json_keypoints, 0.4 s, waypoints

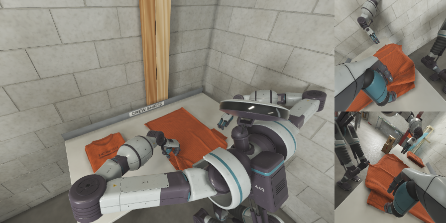R 448 -380 105, 1 -1 -100, 0 100 -1, 32, tips 21 32 153, 30 84 155, 5 84 154. L 445 165 108, 1 0 -100, 0 100 0, 32, tips 21 -32 153, 30 -84 154, 6 -85 154. Base. Camera -85 572 1004, 66 -44 -61, -54 -84 2
{"right": {"points": [447.0, -378.3, 225.0, 448.4, -405.5, 105.3, 448.4, -353.5, 104.8], "thumb": [21.2, 31.6, 153.3], "index": [29.8, 84.0, 154.7], "middle": [5.4, 84.2, 154.3]}, "left": {"points": [444.0, 165.2, 228.1, 444.9, 191.1, 108.1, 444.9, 138.8, 108.2], "thumb": [21.5, -31.8, 153.0], "index": [30.0, -84.4, 154.3], "middle": [6.1, -84.7, 154.3]}, "base": [0.0, 0.0, 0.000]}

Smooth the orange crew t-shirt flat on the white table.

{"right": {"points": [444.2, -385.0, 198.7, 445.6, -412.3, 79.0, 445.6, -360.1, 78.5], "thumb": [21.2, 31.5, 153.3], "middle": [5.4, 84.6, 154.3]}, "left": {"points": [450.8, 166.9, 200.8, 451.6, 192.8, 80.7, 451.6, 140.5, 80.9], "thumb": [21.6, -31.6, 153.3], "index": [30.0, -84.3, 154.3], "middle": [6.1, -84.7, 154.1]}}
